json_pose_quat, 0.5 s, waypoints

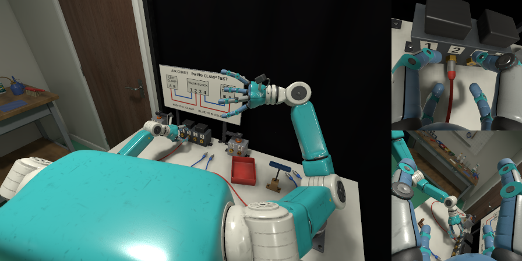R 426 -139 450, -5 100 -7, 99 4 -14, 126, tips 0 -73 123, 72 0 123, 0 72 123, -72 0 123. L 678 117 83, 70 -44 -57, 26 -58 77, 59, tips 0 36 123, 35 0 123, 0 -37 123, -37 0 123. Base. Camera -183 -222 719, 80 24 -55, 27 -96 -4
{"right": {"position": [0.426, -0.139, 0.450], "rotation": [0.526, -0.542, -0.491, -0.434], "gripper": 0.126, "thumb": [0.000, -0.073, 0.123], "index": [0.072, 0.000, 0.123], "middle": [0.000, 0.072, 0.123], "ring": [-0.072, 0.000, 0.123]}, "left": {"position": [0.678, 0.117, 0.083], "rotation": [0.359, 0.839, 0.282, 0.296], "gripper": 0.059, "thumb": [0.000, 0.036, 0.123], "index": [0.035, 0.000, 0.123], "middle": [0.000, -0.037, 0.123], "ring": [-0.037, 0.000, 0.123]}, "base": [0.000, 0.000, 0.000]}

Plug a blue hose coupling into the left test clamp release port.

{"right": {"position": [0.426, -0.139, 0.449], "rotation": [0.526, -0.542, -0.491, -0.435]}, "left": {"position": [0.619, 0.036, 0.132], "rotation": [0.271, 0.872, 0.252, 0.320], "gripper": 0.058, "middle": [0.000, -0.036, 0.123]}, "base": [-0.001, 0.000, 0.001]}
